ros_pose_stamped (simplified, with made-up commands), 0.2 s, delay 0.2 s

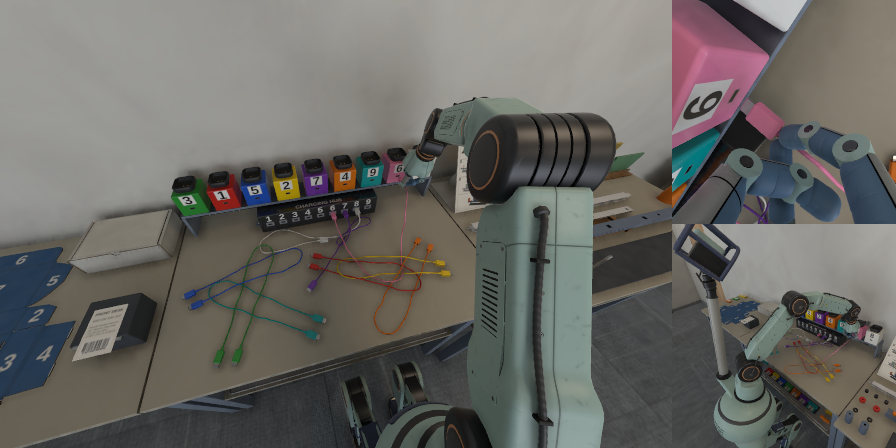R 617 -197 146, 32 2 -95, -94 -10 -32, 11, tips 0 28 102, 5 2 144, -7 1 144. Base. Camera 60 192 644, 64 -16 -75, -24 -97 0
pose: {position: {x: 0.6169, y: -0.1967, z: 0.1460}, orientation: {x: -0.731, y: 0.662, z: -0.117, w: 0.116}}
gripper: {position: 0.0112}
thumb: {thumb_x: 0.0000, thumb_y: 0.0280, thumb_z: 0.1019}
index: {index_x: 0.0055, index_y: 0.0016, index_z: 0.1437}
middle: {middle_x: -0.0070, middle_y: 0.0011, middle_z: 0.1441}
base: {forward: 0.0000, left: 0.0000, turn_left: 0.000}

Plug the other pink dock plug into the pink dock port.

pose: {position: {x: 0.6281, y: -0.1954, z: 0.1467}, orientation: {x: -0.733, y: 0.660, z: -0.116, w: 0.113}}
gripper: {position: 0.0090}
thumb: {thumb_x: 0.0000, thumb_y: 0.0279, thumb_z: 0.1015}
index: {index_x: -0.0063, index_y: -0.0010, index_z: 0.1365}
middle: {middle_x: 0.0030, middle_y: 0.0004, middle_z: 0.1389}
base: {forward: 0.0000, left: -0.0003, turn_left: 0.000}
